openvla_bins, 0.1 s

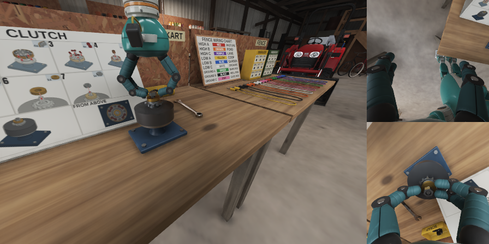R -74 -63 299, 0 87 50, -100 4 -8, 24, tips 0 -21 129, 12 20 130, -12 20 130. L -489 -131 -203, 0 87 50, 70 -36 62, 126, tips 0 75 145, 12 -74 147, -12 -74 147. Base. Head -46 30. Camera 212, 0 -87 -50

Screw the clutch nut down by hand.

129 128 128 127 91 107 49 128 128 128 128 128 128 128 128 128 128 128 128 128 128 128 255 128 128 128 128 128 128 128 128 128 128 128 128 128 128
